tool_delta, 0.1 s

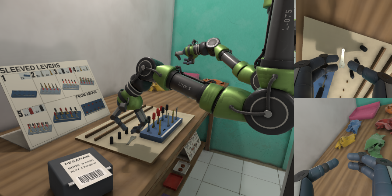R 217 103 1260, -31 50 81, 93 32 16, 19, tips 0 -18 130, 12 18 130, -12 17 131. L -52 309 662, 0 100 0, -96 0 29, 19, tips 0 19 130, 12 -18 131, -12 -17 130. Base. Camera 364, 1 27 96, 100 -4 0

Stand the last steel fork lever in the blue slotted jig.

R500500500500500500499t500500500i500500500m500500500 L500500505500500500501t500500500i500500500m500500500 B500500500
